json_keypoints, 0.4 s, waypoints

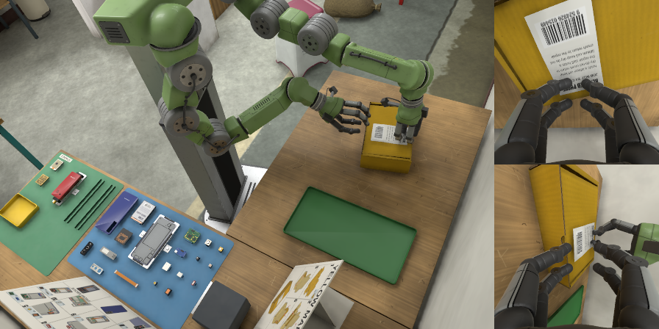R 518 -3 109, 84 0 -54, 54 0 84, 32, tips 19 -14 147, 18 34 146, -18 34 146, -18 -14 147. L 672 -11 90, 8 -2 -100, 30 95 0, 13, tips 18 14 147, 18 -15 147, -18 -14 147, -18 14 147. Base. Camera 571 -881 1128, -30 51 -80, 94 29 -17
{"right": {"points": [417.2, -3.0, 173.3, 504.2, -3.0, 86.6, 532.4, -3.2, 130.7], "thumb": [18.6, -14.5, 146.5], "index": [18.4, 34.0, 146.5], "middle": [-18.4, 34.1, 146.4], "ring": [-18.4, -14.3, 146.6]}, "left": {"points": [662.2, -9.0, 209.4, 676.8, 4.2, 89.9, 667.1, -27.0, 89.7], "thumb": [18.0, 14.0, 146.6], "index": [18.4, -14.7, 146.6], "middle": [-18.4, -13.9, 146.6], "ring": [-18.4, 14.0, 146.6]}, "base": [0.0, 0.0, 0.000]}

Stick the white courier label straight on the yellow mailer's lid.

{"right": {"points": [409.3, -40.6, 184.7, 496.0, -40.7, 97.7, 524.5, -40.9, 142.0], "thumb": [18.6, -14.7, 146.6], "index": [18.4, 34.1, 146.4], "middle": [-18.4, 34.0, 146.2], "ring": [-18.4, -13.9, 146.6]}, "left": {"points": [647.4, -7.4, 214.9, 662.9, 8.6, 95.3, 651.0, -29.2, 95.3], "thumb": [17.6, 18.8, 148.6], "index": [18.4, -16.7, 148.6], "middle": [-18.4, -13.5, 146.7], "ring": [-18.4, 13.6, 146.7]}}
